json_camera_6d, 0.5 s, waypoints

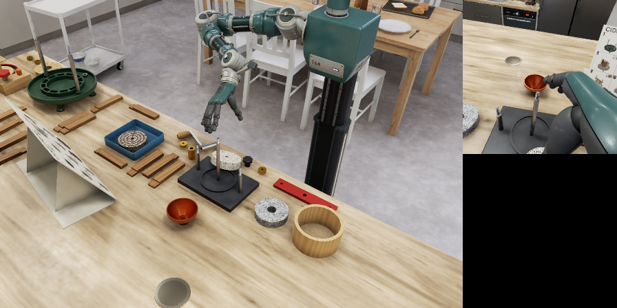R -8 -99 1399, 24 96 16, -73 29 -63, 96, tips -2 -25 114, 23 119 118, 4 121 122, -14 119 117, -33 115 95. Base. Camera 1020, 2 -78 -63
{"arm": {"position": [-0.008, -0.099, 1.399], "rotation": [0.647, -0.031, -0.762, -0.725, 0.285, -0.627], "gripper": 0.096, "thumb": [-0.002, -0.025, 0.114], "index": [0.023, 0.119, 0.118], "middle": [0.004, 0.121, 0.122], "ring": [-0.014, 0.119, 0.117], "little": [-0.033, 0.115, 0.095]}, "base": [0.000, 0.000, 0.000]}

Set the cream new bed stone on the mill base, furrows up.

{"arm": {"position": [0.006, -0.031, 1.514], "rotation": [0.777, -0.135, -0.615, -0.601, 0.129, -0.789], "gripper": 0.096, "thumb": [-0.002, -0.025, 0.114], "index": [0.023, 0.120, 0.117], "middle": [0.004, 0.122, 0.123], "ring": [-0.014, 0.119, 0.116], "little": [-0.033, 0.115, 0.095]}, "base": [0.000, 0.000, 0.000]}
